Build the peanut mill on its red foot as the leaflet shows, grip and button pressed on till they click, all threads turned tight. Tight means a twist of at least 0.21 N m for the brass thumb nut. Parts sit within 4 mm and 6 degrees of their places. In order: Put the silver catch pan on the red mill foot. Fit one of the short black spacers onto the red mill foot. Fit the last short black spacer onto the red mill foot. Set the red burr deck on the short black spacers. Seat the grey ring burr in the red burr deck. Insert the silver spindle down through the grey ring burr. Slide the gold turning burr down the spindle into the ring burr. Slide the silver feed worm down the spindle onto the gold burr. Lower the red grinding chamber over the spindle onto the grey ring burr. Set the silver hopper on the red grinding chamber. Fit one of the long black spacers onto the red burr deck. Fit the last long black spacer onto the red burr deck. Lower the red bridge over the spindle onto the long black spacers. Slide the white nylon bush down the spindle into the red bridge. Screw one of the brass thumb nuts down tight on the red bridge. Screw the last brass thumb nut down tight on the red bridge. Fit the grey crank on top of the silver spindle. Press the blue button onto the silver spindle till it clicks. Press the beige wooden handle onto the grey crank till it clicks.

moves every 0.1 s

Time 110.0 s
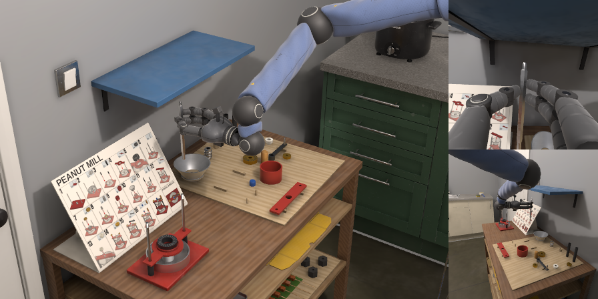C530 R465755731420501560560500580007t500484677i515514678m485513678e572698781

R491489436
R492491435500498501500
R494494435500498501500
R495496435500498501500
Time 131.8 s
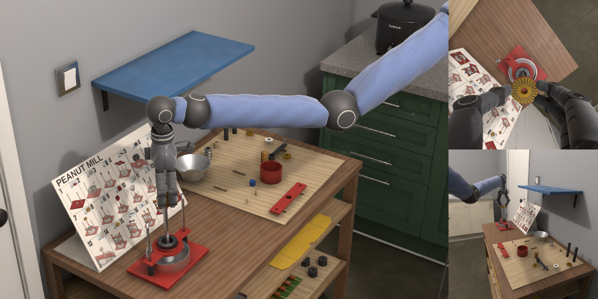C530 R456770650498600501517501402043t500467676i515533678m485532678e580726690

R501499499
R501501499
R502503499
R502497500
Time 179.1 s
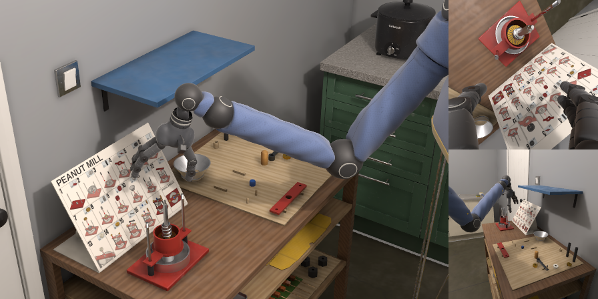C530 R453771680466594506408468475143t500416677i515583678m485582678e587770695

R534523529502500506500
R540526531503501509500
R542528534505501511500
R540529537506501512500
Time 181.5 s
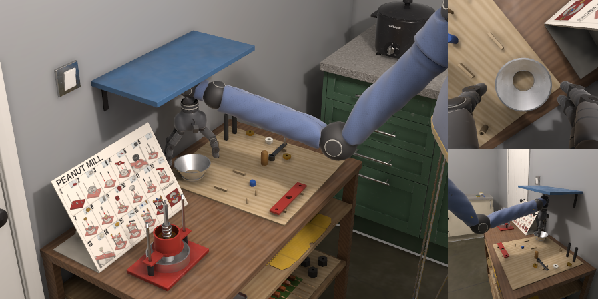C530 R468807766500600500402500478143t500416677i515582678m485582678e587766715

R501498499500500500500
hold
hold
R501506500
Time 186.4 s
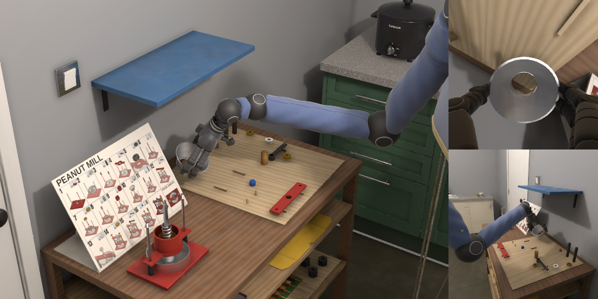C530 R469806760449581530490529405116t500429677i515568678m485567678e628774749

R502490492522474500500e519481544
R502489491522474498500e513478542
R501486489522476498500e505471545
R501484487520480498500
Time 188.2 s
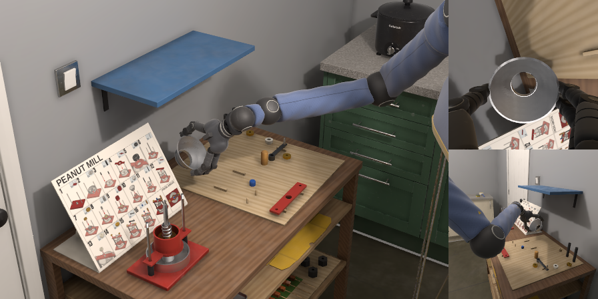C530 R469797751436568537533567434116t500429677i515568678m485567678e630753781

R500497499e492485513
Re491483514
Re491484513
Re491484512
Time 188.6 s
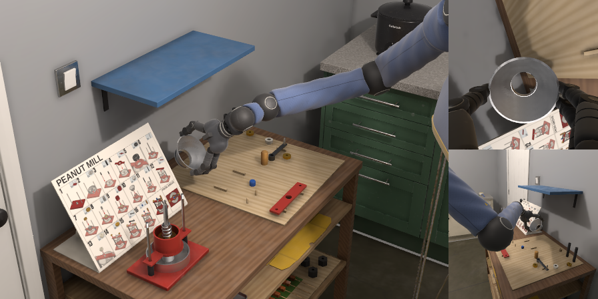C530 R469797752436567537533568434116t500429677i515568678m485567678e626745787

R501497498e491483512
Re490483511
Re490483511
Re490483510
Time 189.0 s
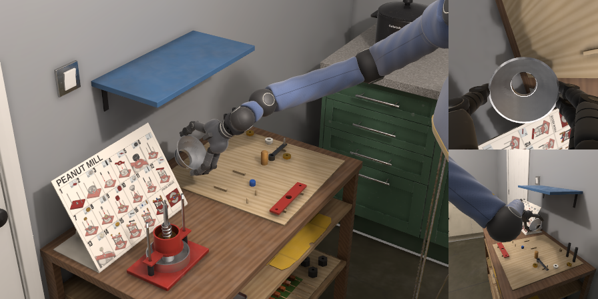C530 R469797751436567537533568434116t500429677i515568678m485567678e621736793

R500498499e489482510
Re489482509
Re489481509
R501497498e489481509
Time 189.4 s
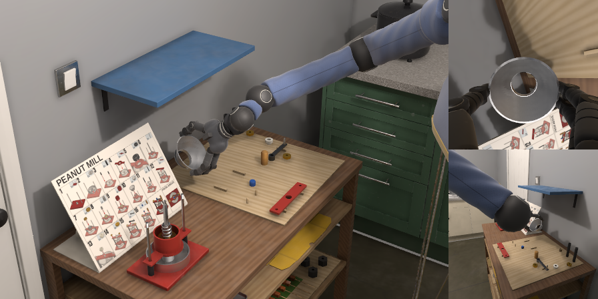C530 R469797751436567537533567434116t500429677i515568678m485567678e616727797

Re489482508
Re488482507
Re488481507
R500497499e487481506
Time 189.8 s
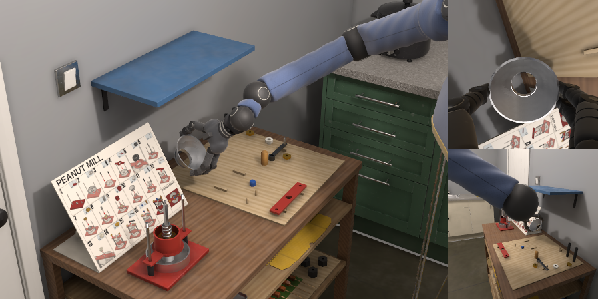C530 R469797751436567537533567434116t500429677i515568678m485567678e610719801

Re487481505
Re488481505
R501498499500499500500e489481505
Re489481504
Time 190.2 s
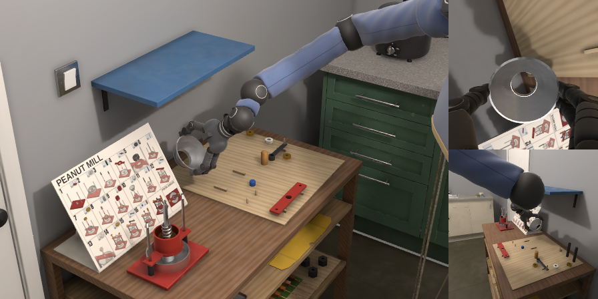C530 R469797751436567536533567434116t500429677i515568678m485567678e605710803

Re488482503
R501497498e487482502
Re487482501
Re487481501
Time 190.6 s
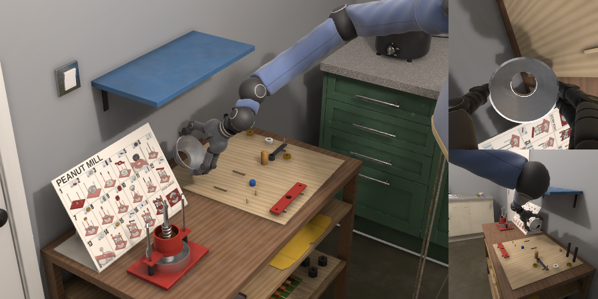C530 R469797751436567536533567434116t500429677i515568678m485567678e599702804

Re487482500
Re487482500
R500497499e486482499
Re486481499
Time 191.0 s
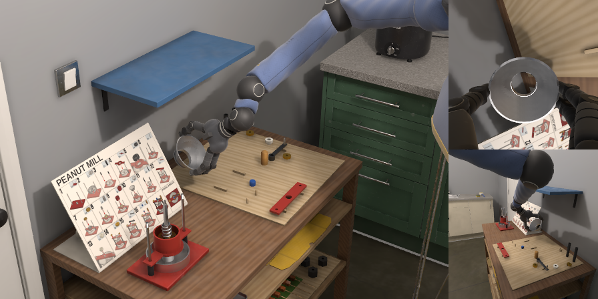C530 R469797751436567536533567434116t500429677i515568678m485567678e594694804

Re487483498
Re487482498
Re486482497
Re485482495
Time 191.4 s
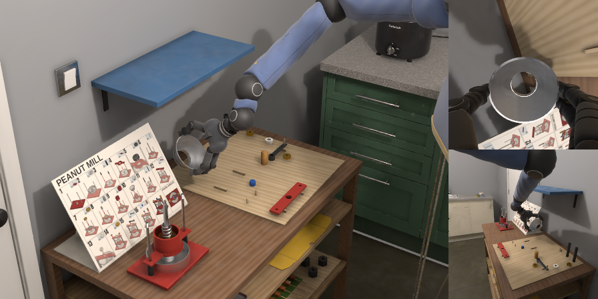C530 R469797751436567536533567434116t500429677i515568678m485567678e588685803

Re485482495
Re485481495
Re486483494
Re485482493
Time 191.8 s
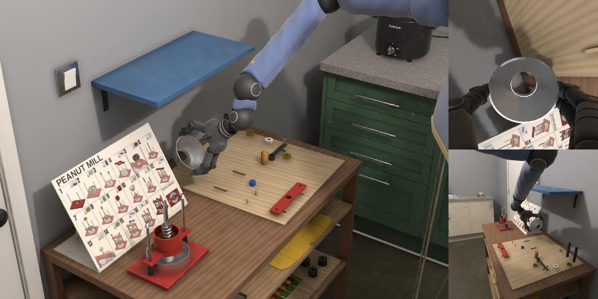C530 R469797751436568536533567434116t500429677i515568678m485567678e582677801

R501498498e483481491
Re484482491
R501497499e485481492
Re489487493
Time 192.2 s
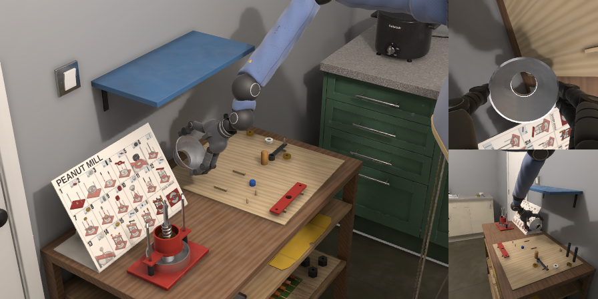C530 R469797751436568536533567434116t500429677i515568678m485567678e575668798

hold
hold
hold
hold
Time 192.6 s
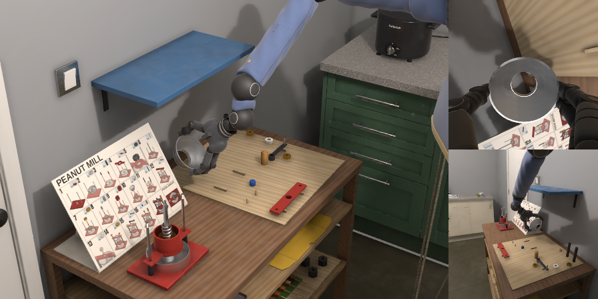C530 R469797751436568536533567434116t500429677i515568678m485567678e574667797

R505493489502497497500
R510488478503494493500
R516481467504490488500
R519474459505487485500e484483488
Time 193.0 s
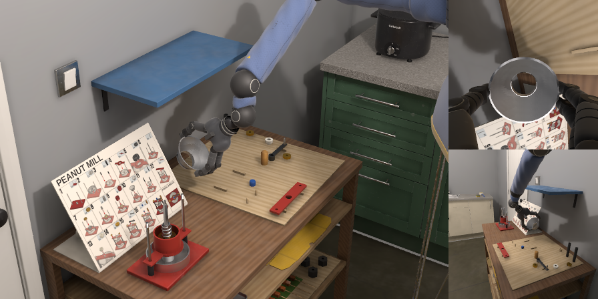C530 R473793743440573533546565440116t500429677i515568678m485567678e572665796

R517468453506486483500e475479481
R512466450506485483500e471476475
R507465449505484483500e471474473
R502464448504483483500e471474472
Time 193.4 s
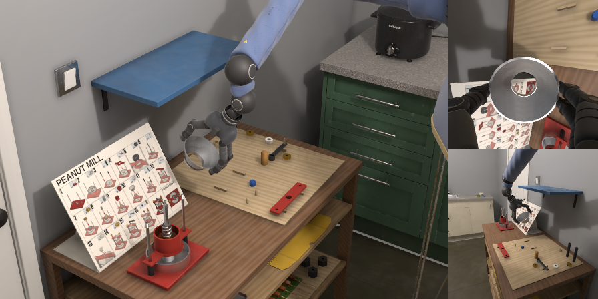C530 R479780723451583526573555459116t500429677i515568678m485567678e562654786

R498465447503483484500e472477470
R494465447502483485500e472476467
R491467446502483485500
R488469446501482486500
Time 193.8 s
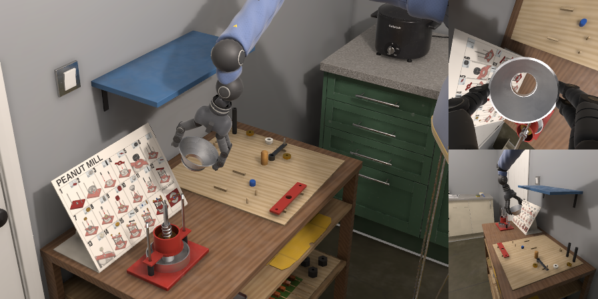C530 R477766700466592519591538483116t500429677i515568678m485567678e550643772

R486472444500482486500e473479458
R484475445499482487500e473470452
R482478444499482488500e475476451
R481482444498482489500e477489452
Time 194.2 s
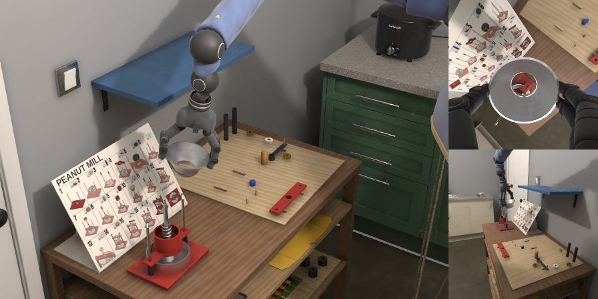C530 R471756676481597511598518510116t500429677i515568678m485567678e539632751

R481487443497481489500
R481492444496481489500
R484500448496483491500
R487504454496485493500
